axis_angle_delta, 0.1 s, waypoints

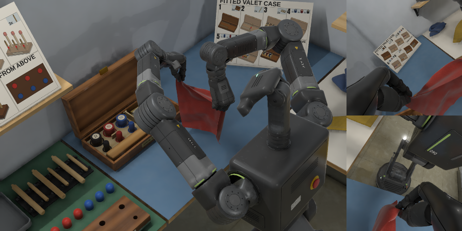R 351 -135 248, 36 -11 -93, -89 26 -38, 0, tips 16 43 124, 28 49 125, 6 44 124, -10 43 56, -22 42 51. L 536 -131 281, -6 -14 -99, -8 99 -13, 0, tips 14 -40 125, 24 -47 125, 5 -50 126, -10 -43 56, -22 -42 51. Base. Camera -484 926 1496, 51 -51 -69, -73 -68 -5

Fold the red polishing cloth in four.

right position: -0.8 0.1 -0.9; rotation: 0.08 0.29 0.95 1.4; thumb: 0.3 2.7 -1.4; index: -0.8 -1.4 -0.6; middle: -0.2 -1.0 -0.7; ring: 0.0 0.0 0.0; little: 0.1 0.0 0.0
left position: -1.1 -0.2 1.1; rotation: 0.47 -0.57 -0.68 6.6; thumb: 0.4 -3.0 -1.5; index: -0.4 1.2 -0.6; middle: 0.0 1.5 -0.9; ring: 0.0 0.0 0.0; little: 0.1 0.1 0.1
base: 0.0 0.0 0.0
